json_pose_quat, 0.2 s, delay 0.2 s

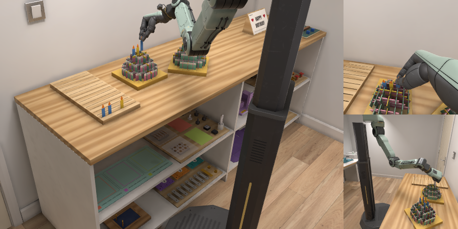R 597 -473 212, 29 43 -86, 85 -53 2, 0, tips 19 47 149, 22 64 151, 8 53 80, -13 50 71. Base. Camera -168 1098 914, 29 -78 -56, -93 -37 4
{"arm": {"position": [0.597, -0.473, 0.212], "rotation": [0.121, -0.841, -0.470, -0.239], "gripper": 0.000, "thumb": [0.019, 0.047, 0.149], "index": [0.022, 0.064, 0.151], "middle": [0.008, 0.053, 0.080], "ring": [-0.013, 0.050, 0.071]}, "base": [0.000, 0.000, 0.000]}

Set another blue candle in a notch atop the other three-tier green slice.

{"arm": {"position": [0.597, -0.472, 0.209], "gripper": 0.001, "thumb": [0.020, 0.054, 0.147], "index": [0.023, 0.058, 0.149]}}
